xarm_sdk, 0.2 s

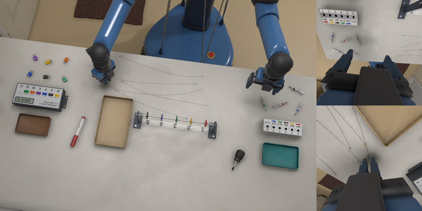R 608 -299 824, 9 1 -100, 91 -40 7, 13. L 534 335 974, 0 0 -100, 0 -100 0, 94. Camera 1125 58 2278, -30 -7 -95, -26 97 1
right.set_servo_cartesian([608.3, -298.7, 824.2, 175.8, -2.7, 66.5])
right.set_gripper_position(114)
left.set_servo_cartesian([534.4, 334.7, 974.4, -180.0, 0.0, 0.0])
left.set_gripper_position(850)

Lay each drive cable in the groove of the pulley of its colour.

right.set_servo_cartesian([610.1, -295.5, 805.8, 175.7, -2.7, 66.4])
left.set_servo_cartesian([534.5, 334.6, 974.3, -180.0, 0.0, 0.1])
